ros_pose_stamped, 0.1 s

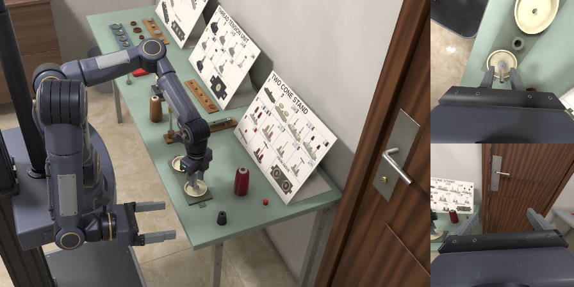R 226 -447 361, 99 -13 -11, -10 -97 24, 110. L 447 -92 67, 0 0 -100, 91 41 0, 34. Base. Camera 15 -1174 1302, 31 67 -67, 92 -39 4
right_pose: {position: {x: 0.2264, y: -0.4468, z: 0.3614}, orientation: {x: 0.744, y: 0.042, z: 0.655, w: 0.125}}
right_gripper: {position: 0.1100}
left_pose: {position: {x: 0.4472, y: -0.0917, z: 0.0668}, orientation: {x: -0.541, y: -0.841, z: 0.000, w: 0.001}}
left_gripper: {position: 0.0340}
base: {forward: 0.0000, left: 0.0000, turn_left: 0.000}

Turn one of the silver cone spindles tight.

right_pose: {position: {x: 0.2265, y: -0.4468, z: 0.3613}, orientation: {x: 0.744, y: 0.042, z: 0.655, w: 0.125}}
left_pose: {position: {x: 0.4471, y: -0.0913, z: 0.0468}, orientation: {x: -0.541, y: -0.841, z: 0.000, w: 0.002}}
base: {forward: 0.0001, left: -0.0002, turn_left: 0.000}
